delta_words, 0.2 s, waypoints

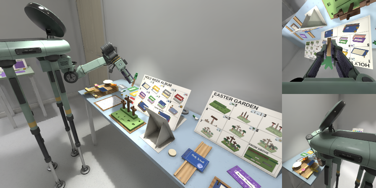R -59 330 836, 60 78 -18, -18 35 92, 11. Base. Camera 1439, 1 46 89, 100 -2 0

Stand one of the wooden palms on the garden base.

R right 7 down 40 near 22 tipaway 6 ccw 7 close 11 B500500500
